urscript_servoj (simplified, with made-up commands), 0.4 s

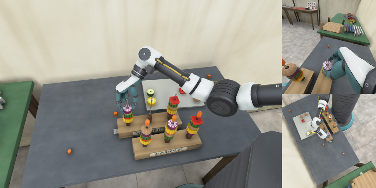R joints 42 4 62 48 -89 -26, 575 -107 178, -32 40 -85, 77 64 1, 20, tips 14 22 124, 15 69 125, 7 44 65, -10 42 58, -22 41 53. Torso joints 450. Base. Camera 327 265 791, 29 -58 -76, -87 -48 4
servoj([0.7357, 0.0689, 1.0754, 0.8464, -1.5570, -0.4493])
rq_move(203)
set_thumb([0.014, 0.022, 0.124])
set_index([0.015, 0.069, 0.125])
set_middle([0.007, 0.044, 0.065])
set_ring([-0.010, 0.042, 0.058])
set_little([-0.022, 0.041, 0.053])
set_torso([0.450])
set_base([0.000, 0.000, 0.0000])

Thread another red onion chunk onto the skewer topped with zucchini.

servoj([0.7341, 0.0687, 1.0624, 0.8453, -1.5460, -0.4604])
rq_move(188)
set_thumb([0.014, 0.017, 0.124])
set_index([0.015, 0.074, 0.126])
set_little([-0.021, 0.041, 0.052])
